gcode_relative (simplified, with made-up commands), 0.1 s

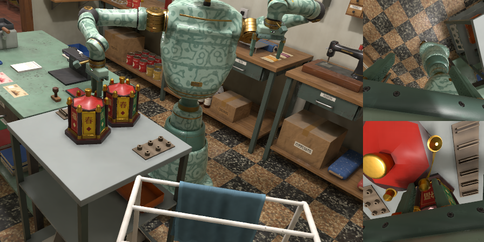R 392 -469 173, 0 0 -100, -79 -61 0, 33. L 353 239 409, 0 0 -100, 0 -100 0, 110. Base. Camera 1761 -277 852, -86 12 -50, 6 99 13

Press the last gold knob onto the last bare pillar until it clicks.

T1 G91 G1 X-0.7 Y-0.1 Z6.2
